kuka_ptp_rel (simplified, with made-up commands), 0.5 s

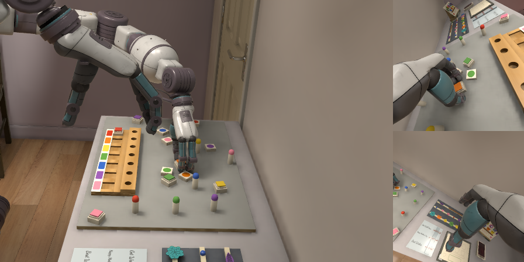R joints 42 94 14 108 90 -78 19, 616 -560 389, 0 0 -100, 100 0 0, 119, tips 21 -14 152, 30 130 154, 6 130 155. L joints 112 26 -93 87 92 -46 -15, 782 -91 36, 0 -1 -100, -31 95 -1, 41, tips 21 -27 153, 34 -89 155, 9 -89 155. Torso joints 386. Base. Camera 691 -1272 722, 10 89 -44, 99 -7 8

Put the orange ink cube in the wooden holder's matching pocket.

R: PTP_REL {A1 -0.10, A2 0.12, A3 -0.01, A4 -0.02, A5 0.07, A6 0.13, A7 0.02}
L: PTP_REL {A1 -0.02, A2 -0.01, A3 0.01, A4 -0.05, A5 0.03, A6 -0.01, A7 -0.06}
L: GRIP(14.5)
L: SET_thumb({thumb_x -0.1, thumb_y -9.6, thumb_z 0.1})
L: SET_index({index_x 0.2, index_y 8.5, index_z -0.6})
L: SET_middle({middle_x 0.1, middle_y 7.9, middle_z -0.5})
